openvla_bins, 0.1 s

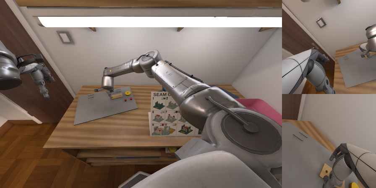R -269 8 854, 0 71 70, -31 -67 68, 34, tips 14 16 125, 16 86 127, 7 47 80, -11 44 71. L -421 -32 447, 0 71 70, 50 61 -62, 104, tips 9 10 133, 25 -112 135, 6 -113 135, -11 -113 131. Base. Head -30 44. Camera 653, 0 -71 -70

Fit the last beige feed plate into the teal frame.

127 130 130 128 128 128 84 128 128 128 128 128 128 128 128 128 128 128 128 128 128 128 128 128 128 255 128 128 128 128 128 128 128 128 128 128 128 128 128 128 128 128 128
